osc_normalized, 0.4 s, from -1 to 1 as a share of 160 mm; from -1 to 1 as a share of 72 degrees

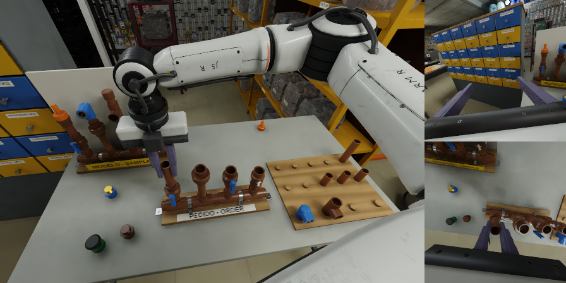R 445 -40 221, 0 0 -100, -27 -96 0, 24. L 416 485 243, 96 20 -21, 21 -98 0, 128. Base. Head -24 45. Camera 144 -33 606, 65 -29 -71, -41 -91 0

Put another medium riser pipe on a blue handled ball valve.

[0.002, -0.001, -0.121, 0.006, -0.002, 0.000, 1.00, 0.000, 0.000, 0.000, 0.000, 0.000, 0.000, -1.00, 0.000, 0.000, 0.000, 0.000, 0.000]
